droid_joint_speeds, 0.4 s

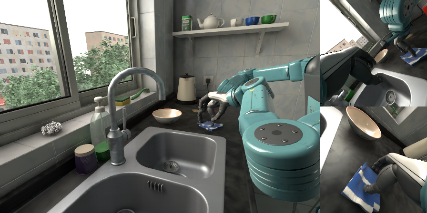R joints 88 44 -90 117 -138 97 -73, 522 -212 16, -3 2 -100, 83 -56 -3, 59, tips 15 10 124, 21 84 125, 4 84 125. L joints 81 31 -79 130 17 -70 66, 496 -20 130, 39 -26 -88, -73 50 -47, 44, tips 15 -17 125, 21 -76 125, 4 -75 125. Torso joints 205. Camera 439 638 349, 37 -89 -28, -93 -38 -2

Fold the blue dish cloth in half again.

[-0.02, -0.01, -0.03, 0.07, -0.10, 0.05, 0.09, 0.48, 0.000, 0.013, 0.000, 0.000, -0.014, 0.000, 0.001, -0.015, 0.000, 0.00, 0.00, 0.00, 0.00, 0.00, 0.00, 0.00, 0.55, 0.000, 0.000, 0.000, 0.000, 0.000, 0.000, 0.000, 0.000, 0.000, 0.000]
